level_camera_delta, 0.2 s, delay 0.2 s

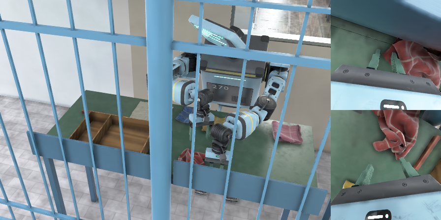R 166 1074 1296, -6 98 -20, -94 -12 -32, 75. L 228 1151 1122, -8 96 -28, -98 -3 20, 31. Base. Camera 1170, 0 58 82, 100 0 0

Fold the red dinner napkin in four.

R500500500 L500502499 B500500500
